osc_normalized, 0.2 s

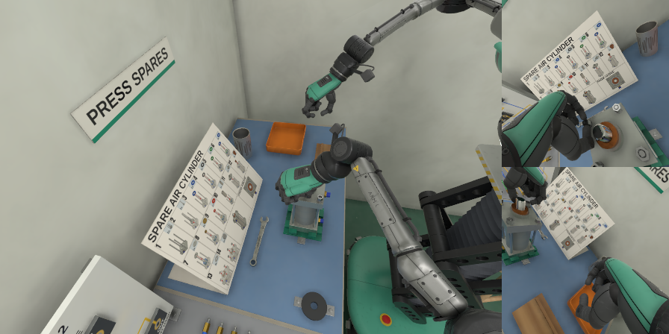R 480 -227 230, -1 1 -100, 90 43 0, 8, tips 17 30 106, 18 64 108, 6 44 74, -10 40 66, -21 39 60. L 511 76 187, 1 -1 -100, -100 -8 -1, 4, tips 17 -33 107, 18 -59 108, 6 -43 74, -10 -40 66, -21 -39 60. Base. Camera 475 452 729, 25 -63 -74, -96 -26 -10

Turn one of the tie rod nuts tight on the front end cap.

[0.000, 0.000, 0.000, 0.000, 0.000, 0.000, 0.83, 0.000, 0.000, 0.000, 0.000, 0.000, 0.000, 0.000, 0.000, 0.000, 0.000, 0.000, 0.000, 0.000, 0.000, 0.000, 0.004, 0.004, -0.002, 0.005, 0.001, -0.049, 1.00, 0.003, -0.038, -0.013, -0.002, 0.007, -0.017, 0.000, 0.000, -0.014, 0.001, 0.001, -0.009, 0.000, 0.000, 0.000, 0.000, 0.000, 0.000]
